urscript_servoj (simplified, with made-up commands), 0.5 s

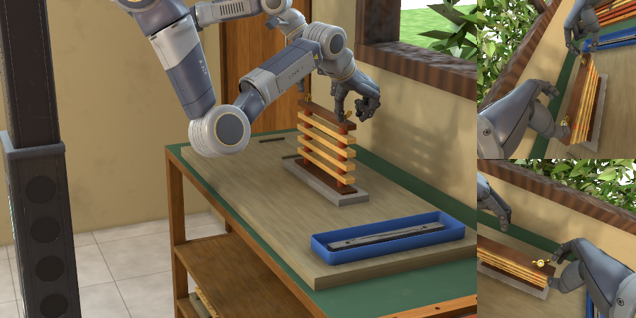R joints 32 29 -43 92 26 -71 24, 561 -130 235, 1 34 -94, 100 -3 0, 34, tips 14 22 124, 23 71 125, 6 72 125, -10 40 66, -21 39 60. L joints 29 57 -68 77 58 -64 -9, 579 60 254, 0 0 -100, -68 73 0, 70, tips 15 -5 125, 24 -89 125, 6 -89 126, -10 -40 66, -21 -39 59. Torso joints 742. Base. Camera -256 -1491 675, 35 88 -32, 93 -38 -2
right: servoj([0.5630, 0.5023, -0.7546, 1.6116, 0.4541, -1.2442, 0.4198])
right: rq_move(164)
right: set_thumb([0.014, 0.022, 0.124])
right: set_index([0.023, 0.071, 0.125])
right: set_middle([0.006, 0.072, 0.125])
right: set_ring([-0.010, 0.040, 0.066])
right: set_little([-0.021, 0.039, 0.060])
left: servoj([0.5033, 1.0033, -1.1896, 1.3469, 1.0206, -1.1202, -0.1639])
left: rq_move(70)
left: set_thumb([0.015, -0.005, 0.125])
left: set_index([0.024, -0.089, 0.125])
left: set_middle([0.006, -0.089, 0.126])
left: set_ring([-0.010, -0.040, 0.066])
left: set_little([-0.021, -0.039, 0.059])
set_torso([0.742])
set_base([0.000, 0.000, 0.0000])

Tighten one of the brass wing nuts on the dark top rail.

right: servoj([0.5695, 0.4713, -0.7983, 1.5706, 0.4302, -1.1688, 0.4258])
right: set_thumb([0.015, 0.022, 0.124])
left: servoj([0.5042, 0.9636, -1.2042, 1.3199, 1.0001, -1.0793, -0.1899])
left: set_thumb([0.015, -0.006, 0.125])
set_base([0.000, 0.000, -0.0002])
